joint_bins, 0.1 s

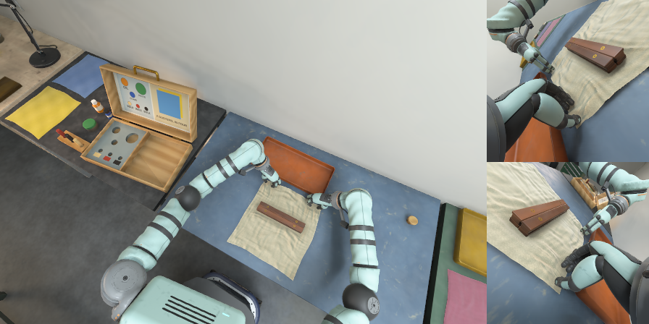R joints 81 42 -47 55 132 -96 -38, 638 -153 13, 0 1 -100, 0 100 1, 19, tips 12 22 105, 17 54 106, 4 54 105. L joints 80 24 -30 51 112 -103 -27, 637 48 13, 0 1 -100, 0 100 1, 20, tips 12 -22 105, 18 -55 105, 4 -55 105. Torso joints 163. Base. Camera 268 -47 910, 40 24 -89, 49 -87 -1

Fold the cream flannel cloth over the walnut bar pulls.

129 127 128 127 128 128 128 29 128 130 128 128 127 128 128 127 128 128 128 128 128 128 128 128 36 127 127 128 128 129 128 128 129 128 128 128 128 128
